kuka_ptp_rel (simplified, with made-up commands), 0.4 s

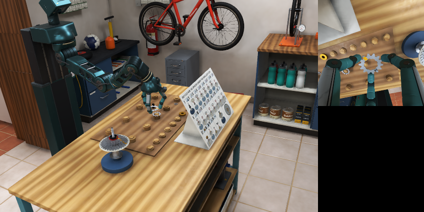R joints 6 68 60 32 -101 139, 680 -8 194, 0 0 -100, -66 -75 0, 56, tips 0 -36 153, 32 18 152, -31 18 152. Torso joints 590. Base. Camera 1486 -1037 849, -53 72 -45, 82 57 -7

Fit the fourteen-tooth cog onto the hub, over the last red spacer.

PTP_REL {A1 9.01, A2 4.02, A3 -5.30, A4 2.43, A5 -1.64, A6 -4.86}
GRIP(41.1)
